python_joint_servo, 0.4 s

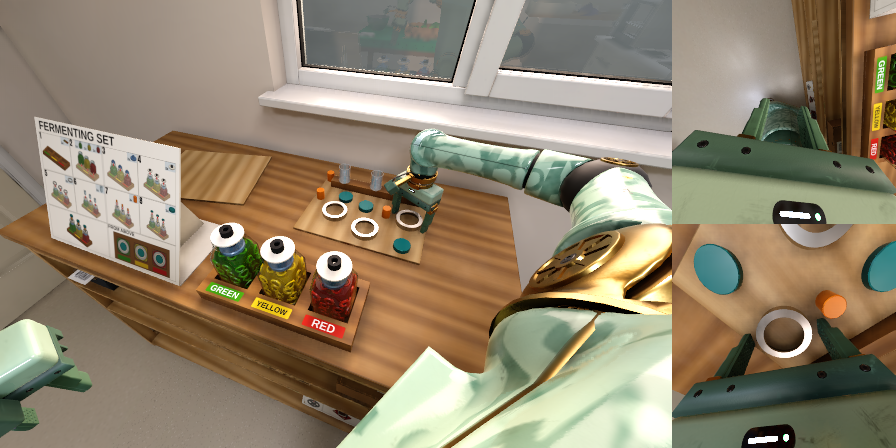R joints 27 76 -28 89 106 -97 -54, 411 -539 23, 0 0 -100, 100 0 0, 88. L joints 124 39 -115 130 114 -85 118, 403 149 168, 17 2 -98, 9 -100 0, 40. Torso joints 303. Base. Head -40 45. Camera 142 -52 521, 54 -45 -71, -64 -77 0
right.servo_j([0.474, 1.322, -0.497, 1.554, 1.853, -1.692, -0.950])
right.gripper.move(0.088)
left.servo_j([2.164, 0.675, -2.013, 2.265, 1.989, -1.478, 2.062])
left.gripper.move(0.040)
torso.move(0.303)
base.move(0.000, 0.000, 0.000)
head.move(-0.697, 0.787)

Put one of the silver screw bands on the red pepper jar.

right.servo_j([0.474, 1.323, -0.497, 1.557, 1.855, -1.694, -0.948])
right.gripper.move(0.058)
